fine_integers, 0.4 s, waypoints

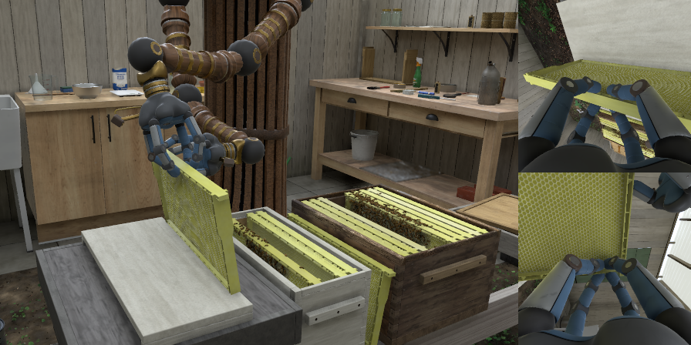R 759 19 962, 74 -68 4, -50 -51 70, 12, tips 0 -13 176, 11 -2 179, -2 19 177, -17 3 177. L 932 145 993, 22 40 -89, -3 -91 -41, 26, tips 0 19 177, 25 3 177, -2 -27 177, -16 0 177. Camera 1973 601 1319, -93 -24 -28, -25 97 2
75868,1947,96204,16791,301,12647,1238,0,-1344,17576,1140,-195,17937,-162,1854,17687,-1691,338,17711,93213,14506,99341,-27064,1009,-2876,2634,0,1916,17722,2490,260,17737,-236,-2678,17713,-1637,-46,17722

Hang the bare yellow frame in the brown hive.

75870,1632,95440,16879,327,12469,0,100,-1279,17547,-649,110,16821,362,370,16802,-523,-784,17046,93233,14478,99469,-27090,1018,-2835,1102,0,1389,17445,1582,-136,17326,269,-1884,17307,-735,153,17223
